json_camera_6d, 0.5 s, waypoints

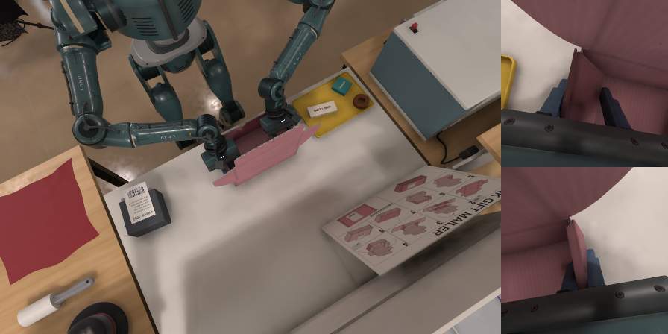R -67 26 982, 27 66 70, -87 47 -11, 9. L 117 -82 994, 27 69 67, -87 47 -13, 50. Base. Camera 1826, -4 -31 -95
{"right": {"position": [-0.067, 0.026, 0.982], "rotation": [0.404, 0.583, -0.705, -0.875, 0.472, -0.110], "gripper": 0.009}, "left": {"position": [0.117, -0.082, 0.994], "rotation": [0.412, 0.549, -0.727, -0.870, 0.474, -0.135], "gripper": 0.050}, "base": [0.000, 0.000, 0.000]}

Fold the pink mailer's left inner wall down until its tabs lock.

{"right": {"position": [-0.067, 0.027, 0.980], "rotation": [0.396, 0.574, -0.717, -0.874, 0.474, -0.104], "gripper": 0.024}, "left": {"position": [0.124, -0.082, 1.005], "rotation": [0.409, 0.550, -0.728, -0.870, 0.476, -0.130], "gripper": 0.026}, "base": [0.000, 0.000, 0.000]}
